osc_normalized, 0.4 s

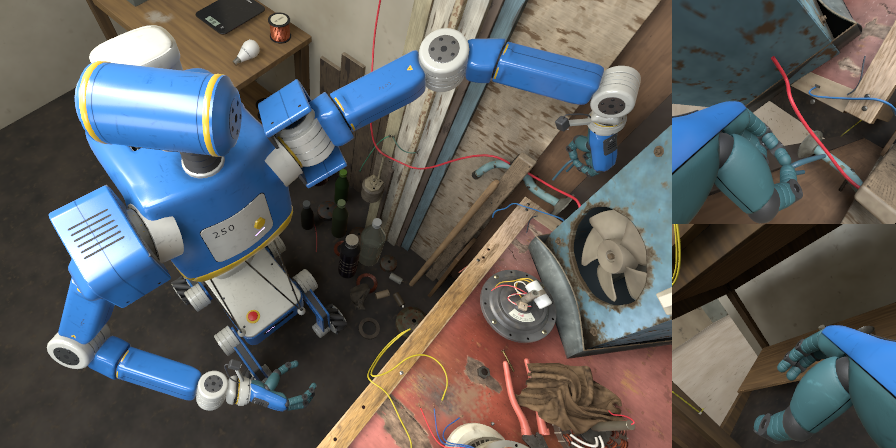R 419 -64 633, 0 94 -34, 100 0 0, 57, tips 15 11 124, 21 83 125, 4 83 125. L 490 693 991, -35 29 -89, -92 3 38, 0, tips 17 -34 107, 19 -50 108, 7 -45 63. Base. Camera 560 -125 1740, -34 33 -88, 64 77 4

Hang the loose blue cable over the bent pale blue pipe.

[0.000, 0.000, 0.000, 0.000, 0.000, 0.000, -0.19, 0.000, 0.000, 0.000, 0.000, 0.000, 0.000, 0.000, 0.000, 0.000, 0.010, 0.047, -0.009, 0.000, 0.000, 0.000, 1.00, 0.000, 0.000, 0.000, 0.000, 0.000, 0.000, 0.000, 0.000, 0.000, 0.000, 0.000, 0.000]
